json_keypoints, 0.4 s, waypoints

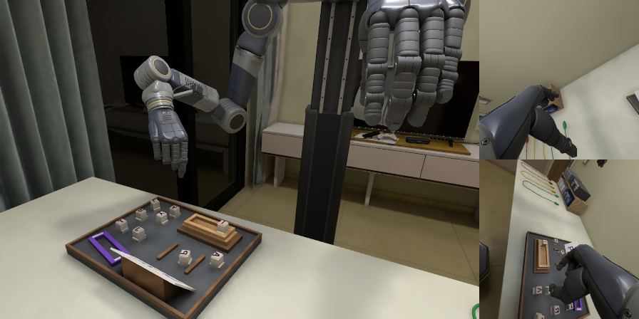R 385 -330 151, 0 0 -100, 69 72 0, 19, tips 15 23 124, 15 70 125, 6 44 74, -10 40 65, -21 39 59. L 583 35 354, 0 0 -100, -100 0 0, 96, tips 15 12 123, 21 -106 124, 4 -106 125, -13 -107 122, -28 -104 102. Base. Camera 910 -11 395, -90 -28 -34, -31 95 2
{"right": {"points": [385.3, -330.2, 271.3, 371.7, -344.3, 151.3, 398.4, -316.3, 151.2], "thumb": [15.2, 22.9, 124.0], "index": [15.5, 69.6, 124.9], "middle": [6.2, 43.6, 73.8], "ring": [-10.0, 40.4, 65.4], "little": [-21.2, 39.1, 59.1]}, "left": {"points": [582.9, 34.7, 473.7, 524.7, 34.9, 353.8, 640.7, 34.9, 353.6], "thumb": [15.0, 12.0, 123.1], "index": [21.1, -105.6, 124.2], "middle": [4.0, -106.2, 125.3], "ring": [-12.6, -106.9, 121.5], "little": [-28.2, -104.4, 102.2]}, "base": [0.0, 0.0, 0.000]}

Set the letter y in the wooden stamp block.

{"right": {"points": [421.6, -360.8, 181.0, 415.7, -381.0, 61.0, 427.5, -340.8, 61.0], "thumb": [15.2, 20.9, 124.0], "index": [15.5, 72.6, 124.9], "middle": [6.3, 43.6, 74.8], "ring": [-10.0, 40.4, 66.4], "little": [-21.2, 39.1, 60.1]}, "left": {"points": [582.7, 34.7, 473.7, 524.6, 34.8, 353.8, 640.6, 34.8, 353.6]}}
